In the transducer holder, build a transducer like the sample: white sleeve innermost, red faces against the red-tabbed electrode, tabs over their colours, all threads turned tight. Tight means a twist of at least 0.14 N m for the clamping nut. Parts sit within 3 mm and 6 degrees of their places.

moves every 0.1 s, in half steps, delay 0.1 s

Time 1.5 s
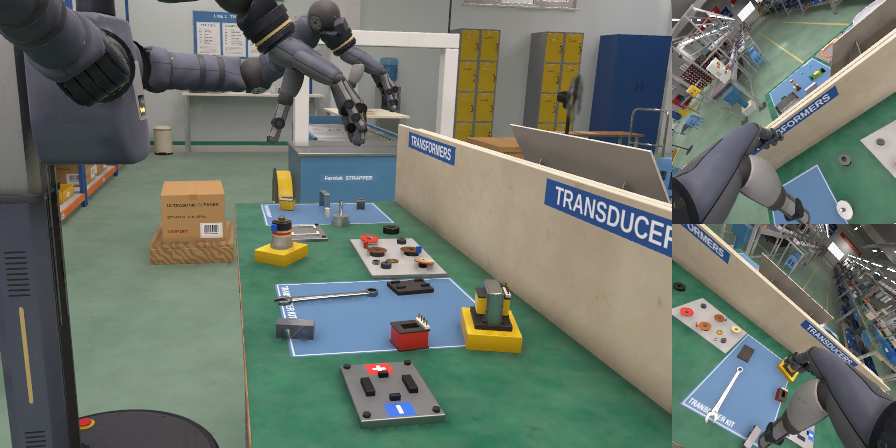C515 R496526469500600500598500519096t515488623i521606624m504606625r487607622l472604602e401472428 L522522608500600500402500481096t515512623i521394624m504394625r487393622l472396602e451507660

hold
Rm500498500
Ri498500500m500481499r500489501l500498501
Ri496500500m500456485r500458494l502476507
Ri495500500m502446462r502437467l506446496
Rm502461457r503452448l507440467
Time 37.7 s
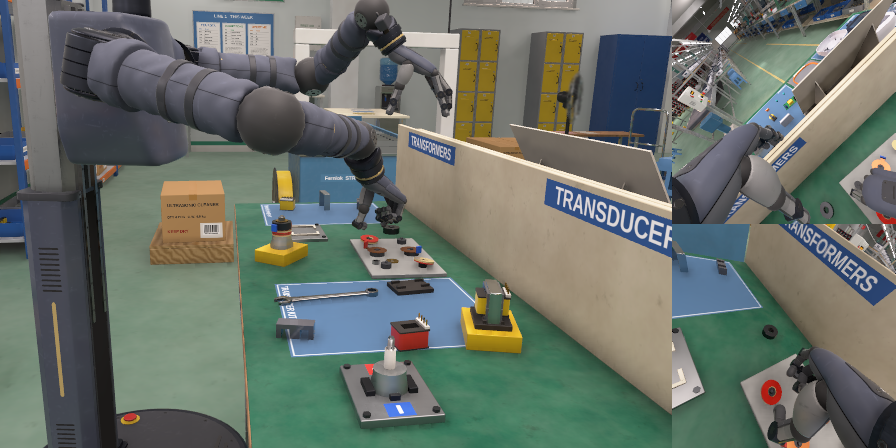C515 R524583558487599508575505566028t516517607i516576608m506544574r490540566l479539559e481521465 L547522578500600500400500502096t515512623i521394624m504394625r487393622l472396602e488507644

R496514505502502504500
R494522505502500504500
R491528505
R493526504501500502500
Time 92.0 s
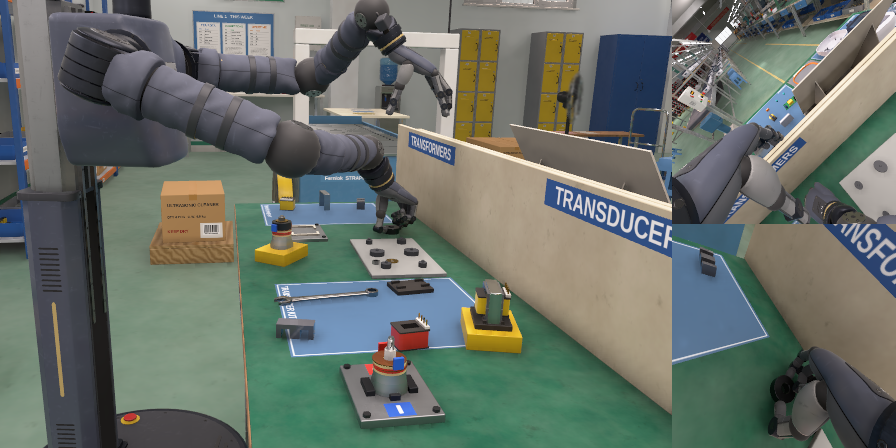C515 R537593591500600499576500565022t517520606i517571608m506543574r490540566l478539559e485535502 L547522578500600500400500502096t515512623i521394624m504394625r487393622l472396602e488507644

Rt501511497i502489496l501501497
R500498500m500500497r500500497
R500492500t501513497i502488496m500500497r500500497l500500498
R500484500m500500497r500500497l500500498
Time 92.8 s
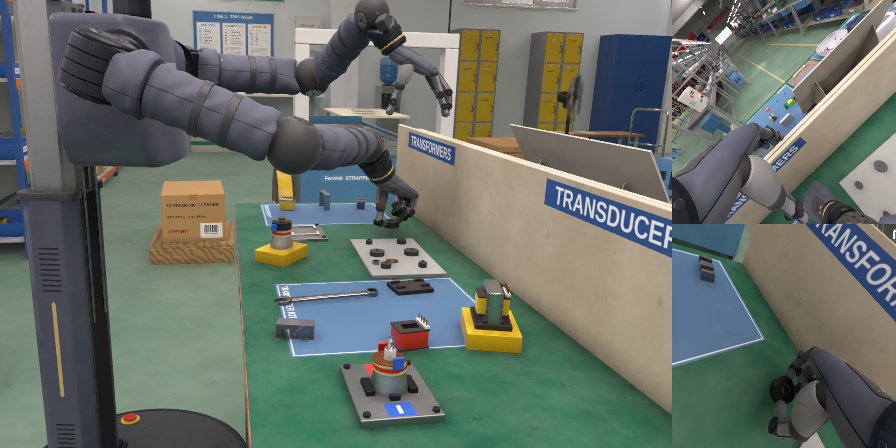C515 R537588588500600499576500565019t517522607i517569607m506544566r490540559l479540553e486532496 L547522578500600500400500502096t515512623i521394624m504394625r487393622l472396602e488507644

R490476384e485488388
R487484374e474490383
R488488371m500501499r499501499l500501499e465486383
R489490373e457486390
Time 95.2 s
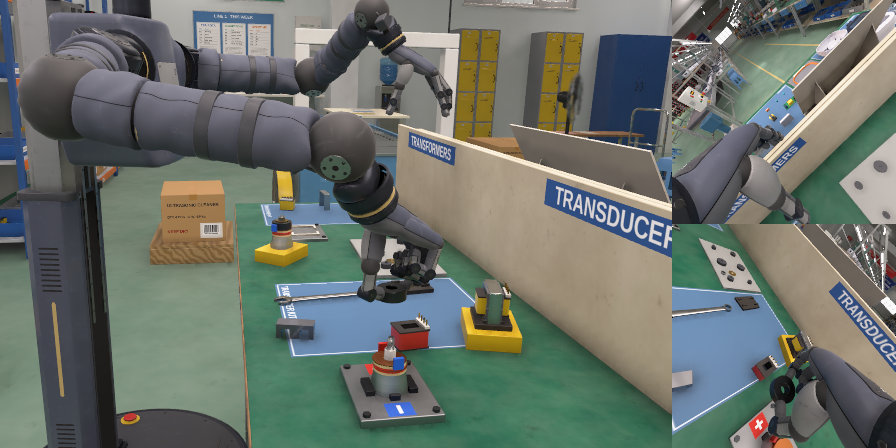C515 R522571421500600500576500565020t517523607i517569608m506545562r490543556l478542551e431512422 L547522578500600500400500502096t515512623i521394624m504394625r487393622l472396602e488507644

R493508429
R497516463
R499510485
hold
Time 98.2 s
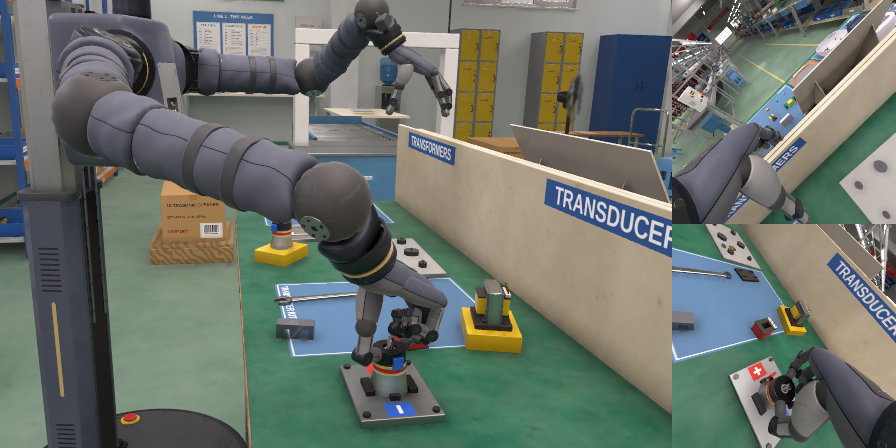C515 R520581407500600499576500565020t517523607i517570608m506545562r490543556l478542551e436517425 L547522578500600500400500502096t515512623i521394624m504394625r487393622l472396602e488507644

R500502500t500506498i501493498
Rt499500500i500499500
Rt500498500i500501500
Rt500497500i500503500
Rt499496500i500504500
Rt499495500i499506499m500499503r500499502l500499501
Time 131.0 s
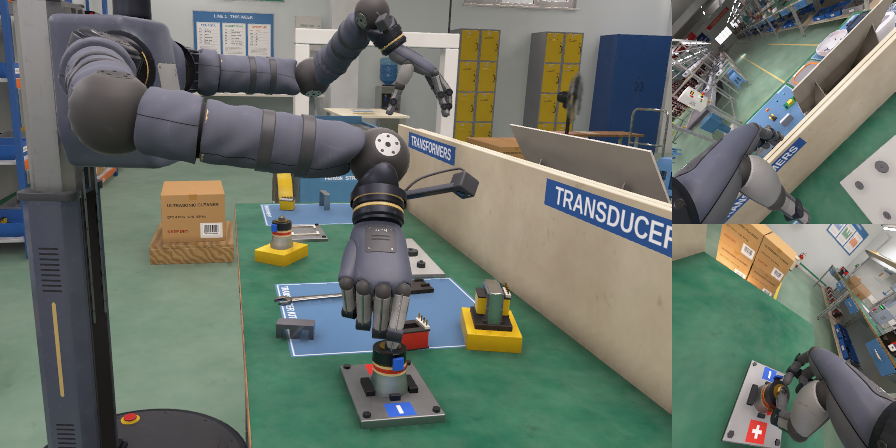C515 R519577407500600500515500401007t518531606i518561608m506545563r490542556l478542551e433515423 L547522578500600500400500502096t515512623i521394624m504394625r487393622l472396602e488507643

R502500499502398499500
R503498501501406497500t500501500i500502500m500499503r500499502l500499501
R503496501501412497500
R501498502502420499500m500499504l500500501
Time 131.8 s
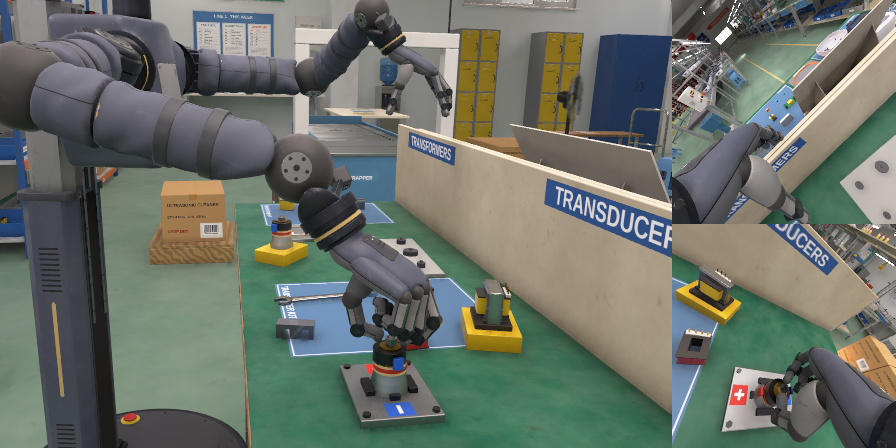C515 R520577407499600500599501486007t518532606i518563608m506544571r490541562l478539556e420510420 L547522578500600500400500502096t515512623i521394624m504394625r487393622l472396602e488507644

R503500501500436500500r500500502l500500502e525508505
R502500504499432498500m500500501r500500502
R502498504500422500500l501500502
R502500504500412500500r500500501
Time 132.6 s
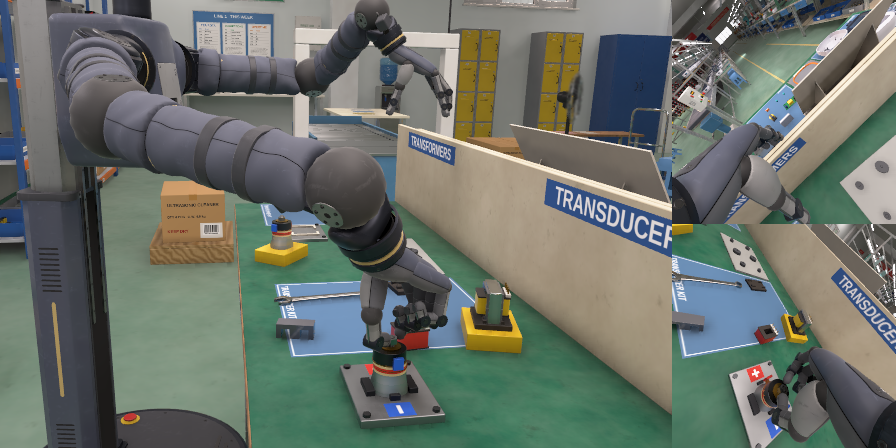C515 R521577408500600500562500578007t517532606i518563608m506543574r490541566l479539559e444518428 L547523578500600500400500502096t515512623i521394624m504394625r487393622l472396602e488507644

R497500499500498500500
hold
hold
hold
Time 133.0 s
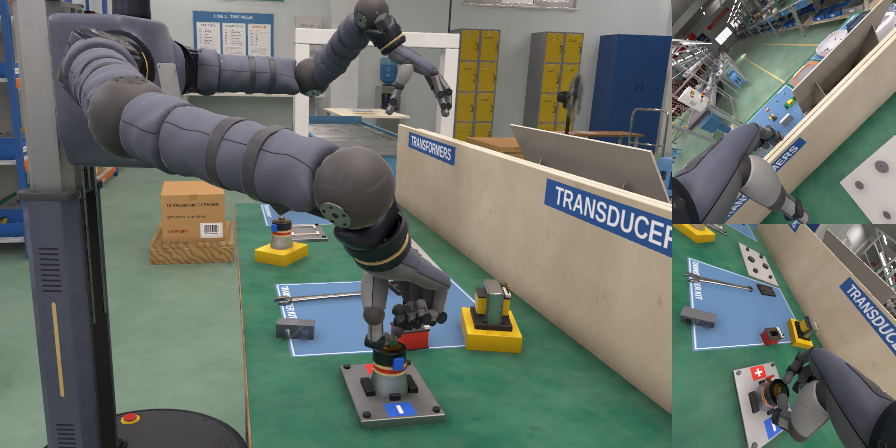C515 R520577407500600500560500580007t517532606i518563608m506543574r490541566l479539559e445518428 L547522578500600500400500502096t515512623i521394624m504394625r487393622l472396602e488507644

Rt500503500i500496500
Rt500505500i500495500
Ri500495500
Rt500499500
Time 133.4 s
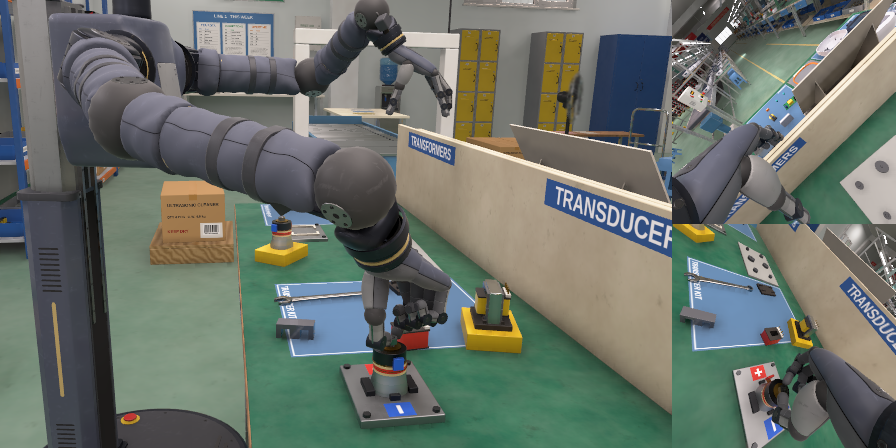C515 R520577407500600500560500580002t517535606i518559609m506543574r490541566l479539559e445518428 L547522578500600500400500502096t515512623i521394624m504394625r487393622l472396602e488507644

Rt501500499i501497498
Rt501503497i501495496m500500497r500500497l500500498
R499500498500502500500t501507497i501493496
R499500498500522500500m500500497r500500497l501500497
R499500498500546500500t500507497i501492496m500500497r500500497e435484470
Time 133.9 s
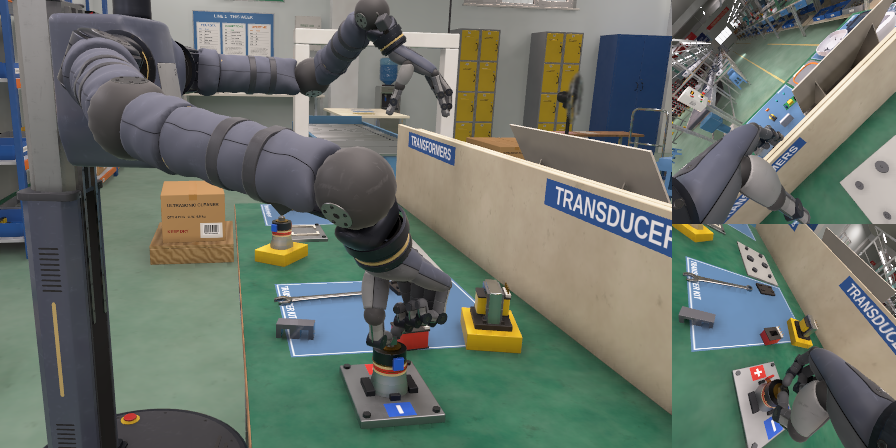C515 R521577408500600500565500576002t518534606i518558608m507543571r490540563l479539557e442518427 L547522578500600500400500502096t515512623i521394624m504394625r487393622l472396602e488507644

R498500496500568500500m500500497l501501498
R498500496500584500500m500500497r500500497l500500498
R496500497500584500500m500500497l500500498
R496502497499574498500m500500497r500501497l500500498
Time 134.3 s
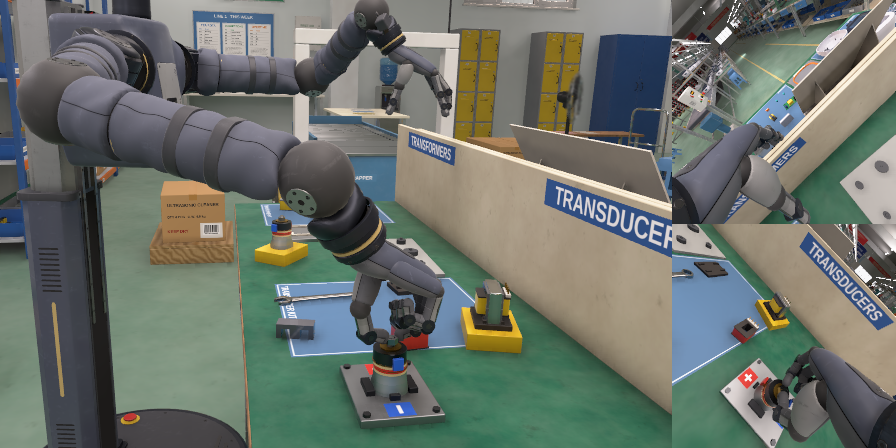C515 R520577407499600500596501528002t518534606i518558608m507544567r490540560l479540554e425512421 L547522578500600500400500502096t515512623i521394624m504394625r487393622l472396602e488507644

R499502498499566498500
R499502498500564500500m500501497r500501498l500501498
R499502498500564500500
R497500499500564500500
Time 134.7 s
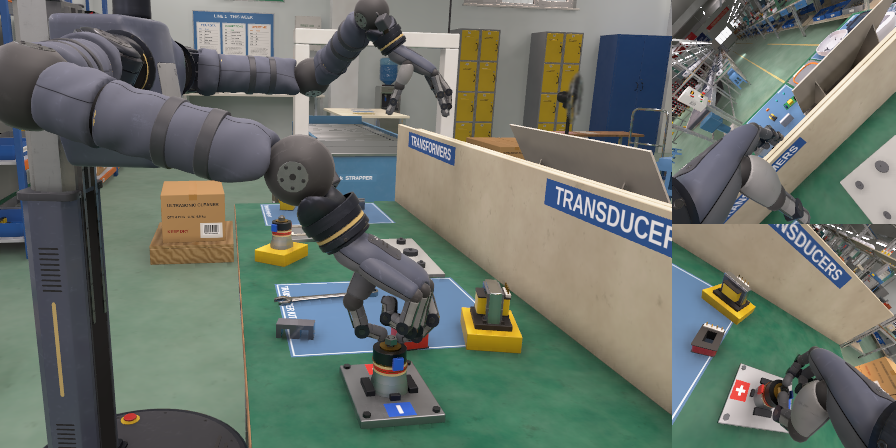C515 R520577407499600500598501479002t517534606i518558608m507544563r490541557l478541552e420509420 L547522578500600500400500502096t515512623i521394624m504394625r487393622l472396602e488507644

R497502499500568500500r500501499l500501499
R499500498500576500500
R499500498499580498500
R499500498499588498500e545510508
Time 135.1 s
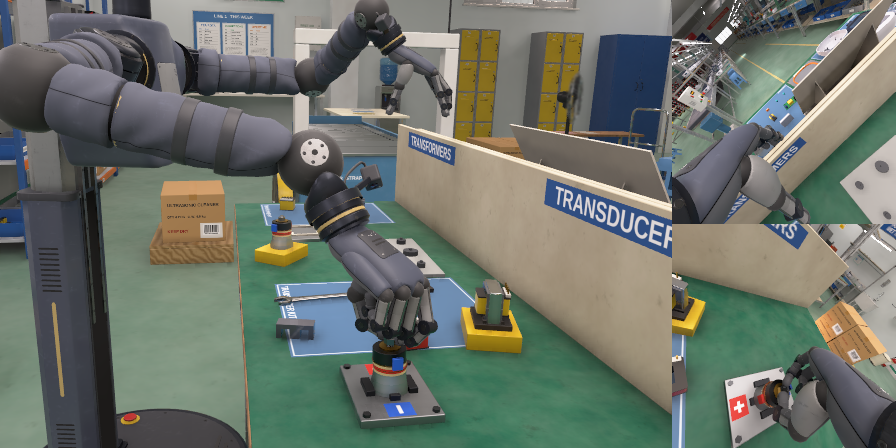C515 R520577407500600500572500431002t517534606i518558608m507545563r490542556l478542551e423511420 L547522578500600500400500502096t515512623i521394624m504394625r487393622l472396602e488507644

R497502499500598500500
R497502499500602500500
R498502501500604500500
R498502501500604500500
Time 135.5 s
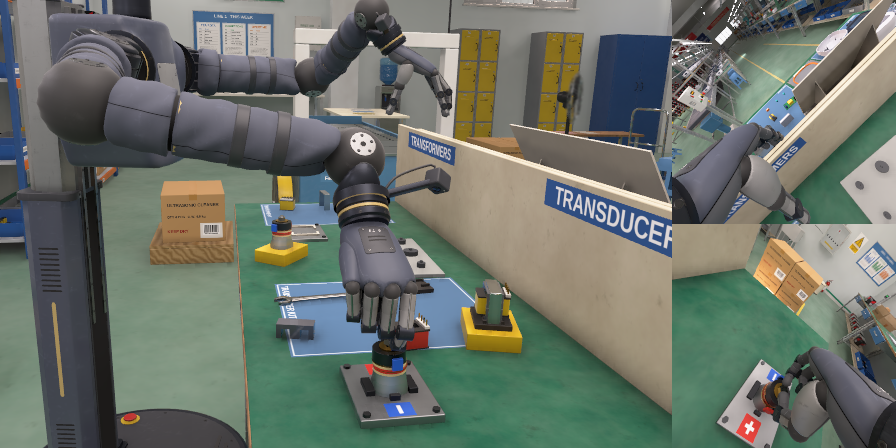C515 R519577407501600500504500400002t517534606i518558608m507545563r490542556l478542551e438515425 L547522578500600500400500502096t515512623i521394624m504394625r487393622l472396602e488507644

R498502501501602502500
R498502501501586502500
R499502503501566502500
R498502501500538500500
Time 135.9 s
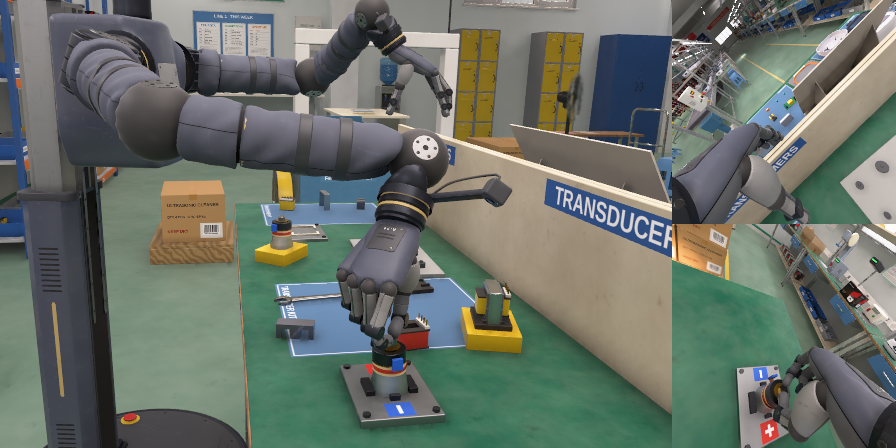C515 R519577408500600500442500418002t517534606i518558608m507545563r490542556l478542551e454520434 L547522578500600500400500502096t515512623i521394624m504394625r487393622l472396602e488507644

R499500498500514500500
R499500498
hold
hold
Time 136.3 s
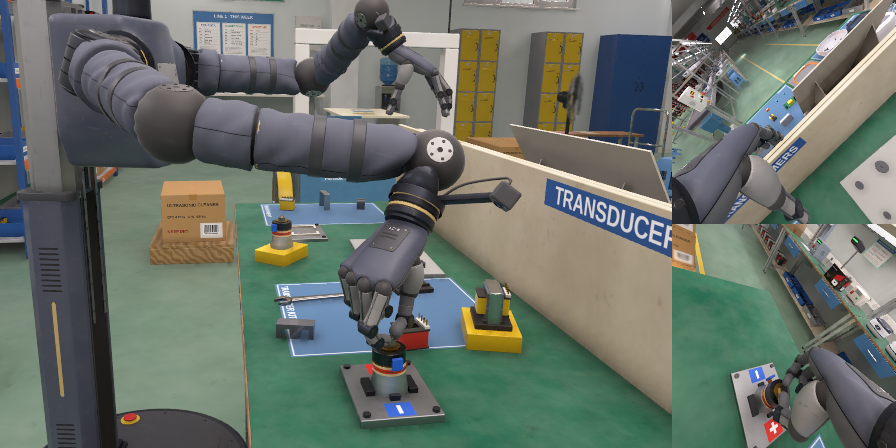C515 R519577408500600500437500422002t517534606i518558608m507545563r490542556l478542551e455520435 L547522578500600500400500502096t515512623i521394624m504394625r487393622l472396602e488507644

Rt501504498i501495497
R497502499500494500500t500501500i500499500
R499502498500474500500t500499500i500501500
R498500496500452500500t500497500i500503500e459486472
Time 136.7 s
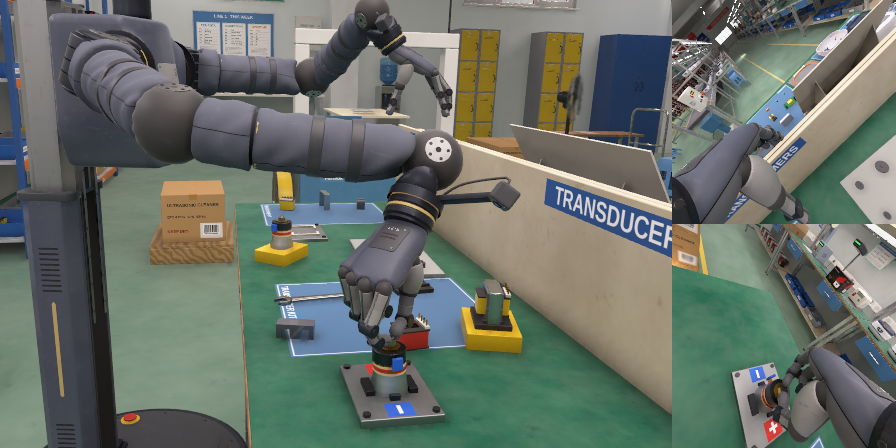C515 R519577408500600500444500417003t517534606i518558608m507545563r490542556l478542551e453520433 L547522578500600500400500502096t515512623i521394624m504394625r487393622l472396602e488507644

R498500496500426500500
R501500497500406500500
R499500498500398500500
R499500498502396499500t499499500
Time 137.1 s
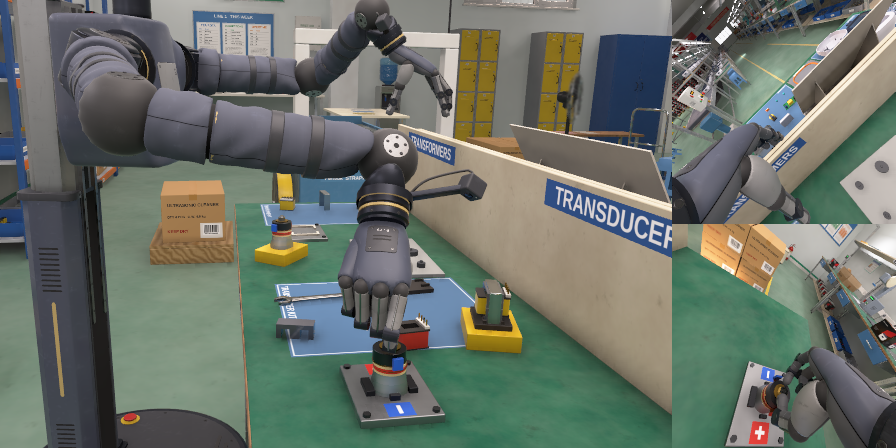C515 R519577407500600500506500400007t517531606i518561608m507545563r490542556l478542551e438516425 L547522578500600500400500502096t515512623i521394624m504394625r487393622l472396602e488507644

R502500499502396499500
R503500501502396499500
R503498501501404497500t500501500i499502500m500499504r500499502l500499503
R503496501501414497500m500499507r500498506
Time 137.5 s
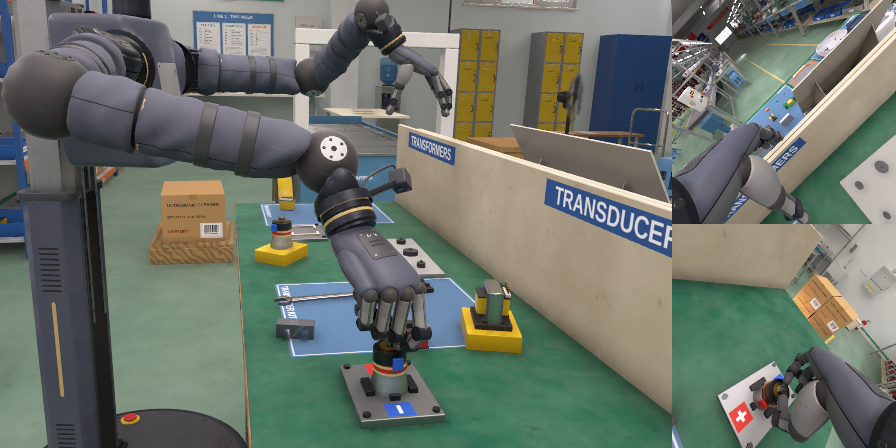C515 R519578407499600500573501432008t517530606i518562608m507544564r490542557l478541552e423511420 L547522578500600500400500502096t515512623i521394624m504394625r487393622l472396602e488507644

R503498501502422499500i500501500m500499507l501498506
R503498501501430497500t501501501m500500506l500500503
R502498499499436498500m500500504r500500502l500500503
R502498499500438500500r500500502
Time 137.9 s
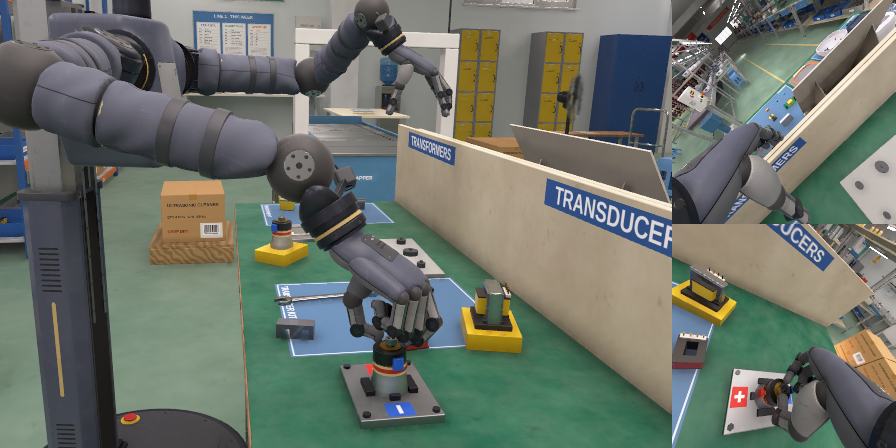C515 R520578407499600500598501480006t517532607i518563608m507543572r490540563l478540557e419509420 L547522578500600500400500502096t515512623i521394624m504394625r487393622l472396602e488507644

R503498501500436500500m499500502r500500502
R503500501501434497500r500500502l501500501
R503500501501432497500r500500502e539514507
R501500502500424500500
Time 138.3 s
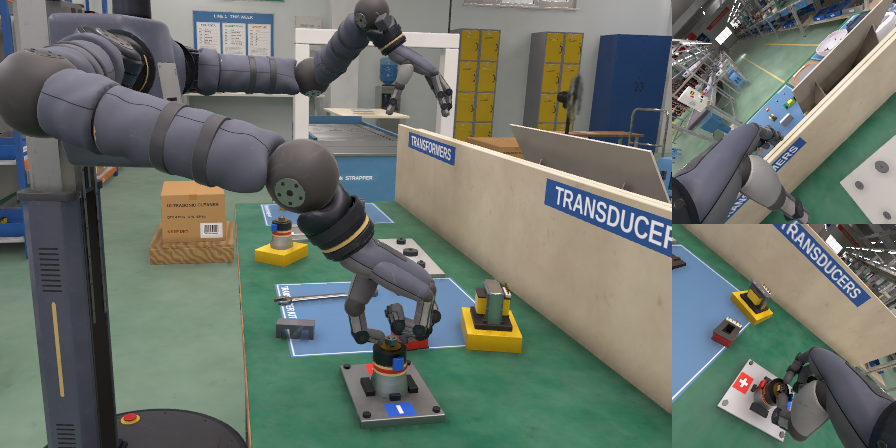C515 R520578407500600500596500529006t518532607i518563608m506543574r490540565l479540558e425512421 L547522578500600500400500502096t515512623i521394624m504394625r487393622l472396602e488507644

R502498504500412500500l500499501
R502500504500418500500
R502500504500432500500
R499500503500458500500
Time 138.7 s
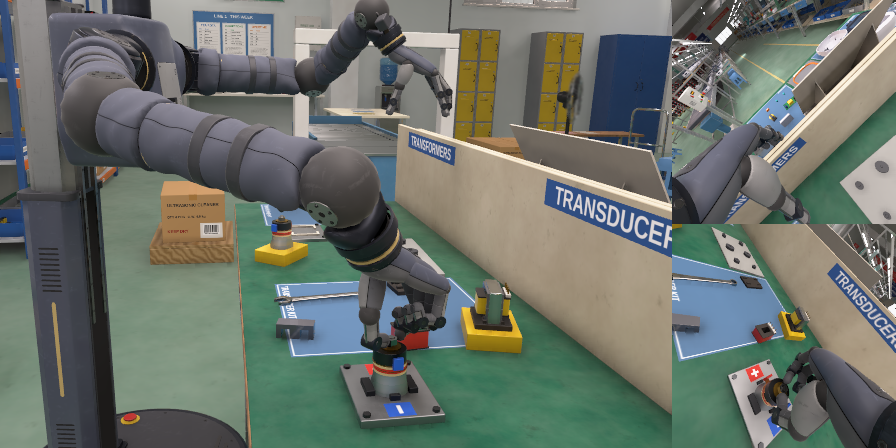C515 R521578407500600501563500578006t518532607i518563608m506543574r490540566l478539559e443518428 L547522578500600500400500502096t515512623i521394624m504394625r487393622l472396602e488507644

R498498501498484501500
R497498499
hold
R499502498500500500500
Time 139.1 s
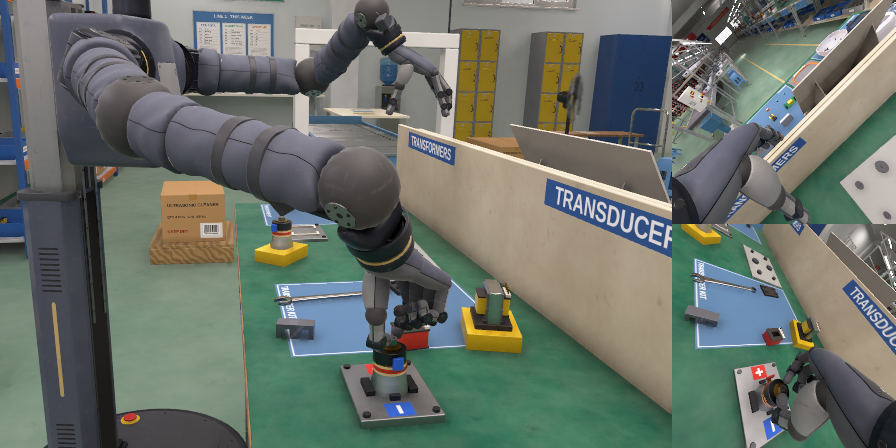C515 R520577407500600500557500582006t518532607i518563608m506543574r490540566l478539559e446518429 L547522578500600500400500502096t515512623i521394624m504394625r487393622l472396602e488507644

hold
R501500502
hold
Rt500501500i500498500
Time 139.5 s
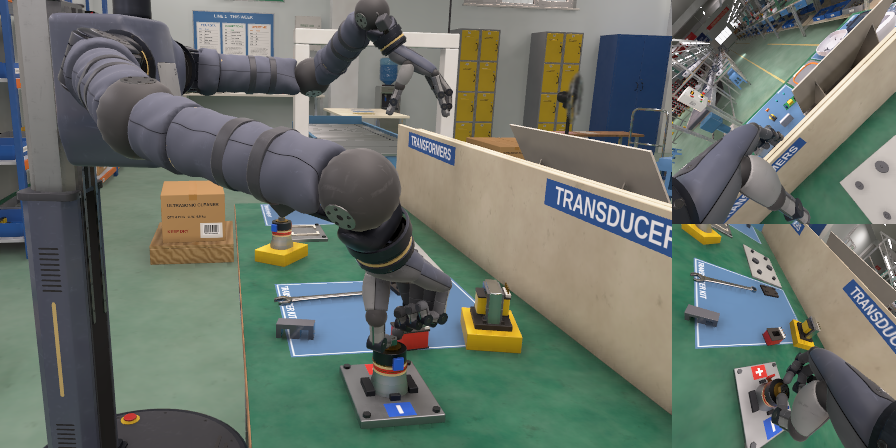C515 R521578408500600500557500582006t518532607i518563608m506543574r490540566l478539559e447518429 L547522578500600500400500502096t515512623i521394624m504394625r487393622l472396602e488507644

Rt500505500i500495500
Ri500494500
Ri501494499
Rt500499498i500498498
Rt500502497i501496497m500500498r500500498l501500499
Rt501506496i501493496m501500497r500500497l501500497
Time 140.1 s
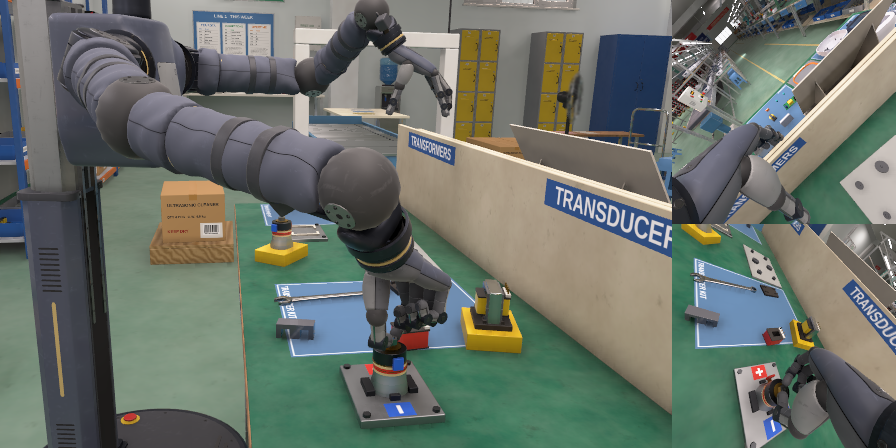C515 R521578408500600500557500582002t517534606i518559608m506543574r490540565l479539559e447518429 L547522578500600500400500502096t515512623i521394624m504394625r487393622l472396602e488507644

R499500498500518500500m501500497r500500497
R499498498500542500500t501507497i502492496m500500497r500500497l501500497
R498500496500564500500m500500497r500500497e418476463
R498500496500584500500m500500497r500500497l500500498
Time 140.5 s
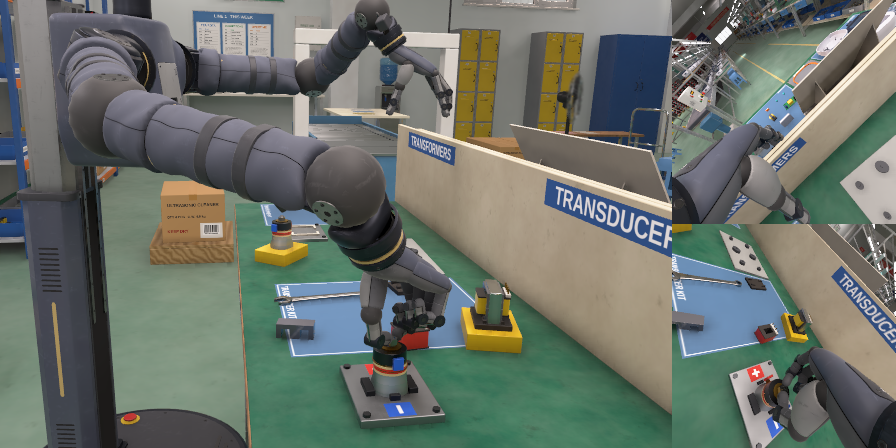C515 R521577407499600500578501563001t518534606i519558608m506543569r490540561l479539555e435516424 L547522578500600500400500502096t515512623i521394624m504394625r487393622l472396602e488507644

R496500497500586500500m500500497r500500497l500500498
R497500499499576498500
R497502499499568498500m500500497r500501498l500501498
R497500499502564499500
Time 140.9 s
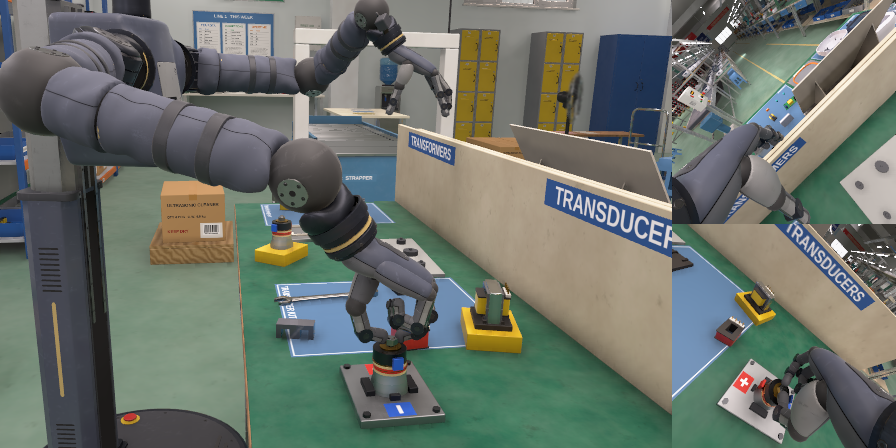C515 R520578407499600499600501508001t518535606i519558608m506543566r491540559l479540553e422510420 L547522578500600500400500502096t515512623i521394624m504394625r487393622l472396602e488507644

R497500499502564499500
R497500499500564500500m500501498r499501499l500501499
R497500499500564500500
R500502500500570500500
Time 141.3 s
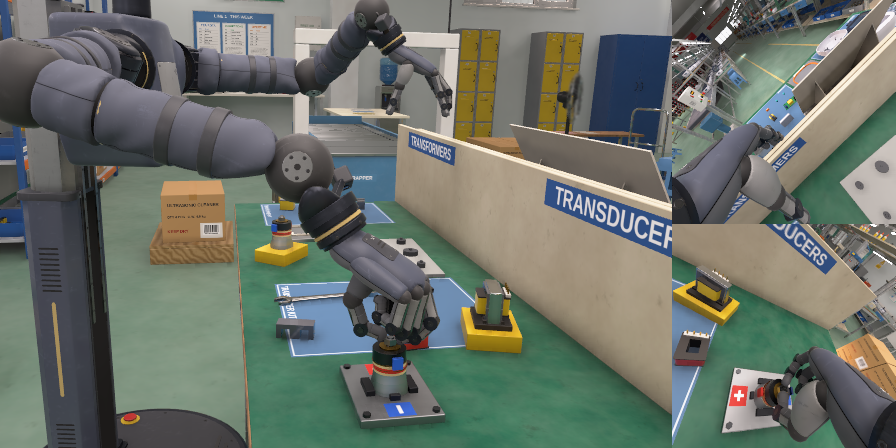C515 R520577407499600500592501461002t518535606i519558608m507544563r490541557l478541552e420509420 L547522578500600500400500502096t515512623i521394624m504394625r487393622l472396602e488507644

R500500500499578498500m500501499r500501499l500501499
R499500498499586498500
R499500498500594500500
R498500501500600500500e573520519
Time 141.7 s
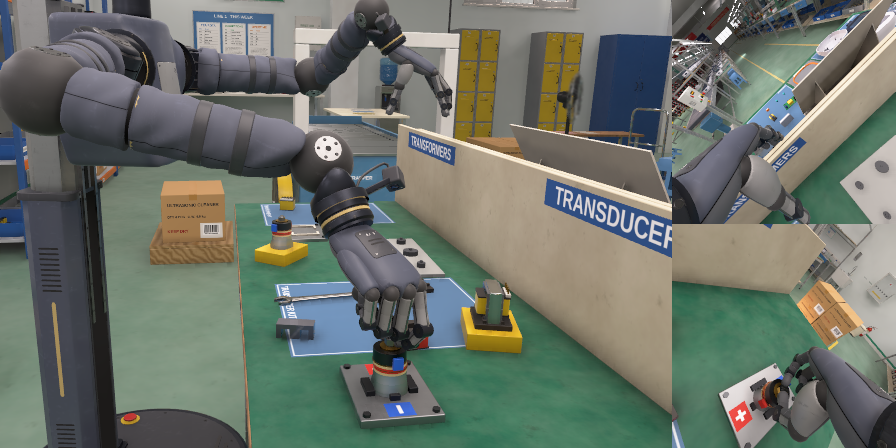C515 R519577407500600500550500414002t518535606i519558608m506545562r490542556l478542551e427512421 L547522578500600500400500502096t515512623i521394624m504394625r487393622l472396602e488507644

R500500500500604500500
R500500500501604502500
R498502501501604502500
R498502501501596502500
